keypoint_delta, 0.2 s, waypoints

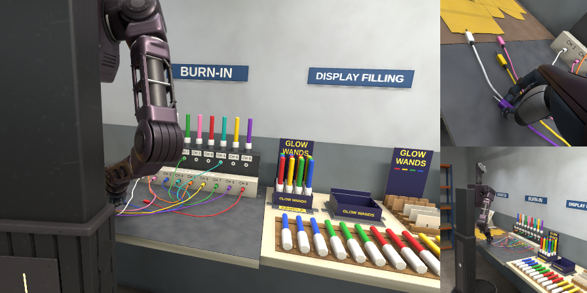R -355 405 753, -18 98 -5, -28 0 96, 7, tips 13 27 105, 19 48 105, 1 44 106, -8 33 52, -18 33 47. Base. Camera 421, 1 20 98, 100 -5 0

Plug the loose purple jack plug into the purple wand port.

R502502500498500506502500493t502520493i499492497m503489495r500500499l500500499 B500500500
